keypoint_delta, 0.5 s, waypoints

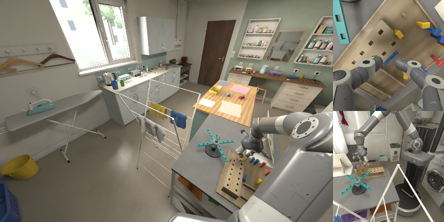R 539 690 444, 8 100 1, 99 -8 7, 19, tips 0 -22 176, 30 124 157, 0 20 178, -30 124 157. Base. Camera 1738, 0 58 81, 100 0 0

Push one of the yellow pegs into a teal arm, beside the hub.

R584569387500501499500501495t500500500i500500500m500500500r500500500 B500500500
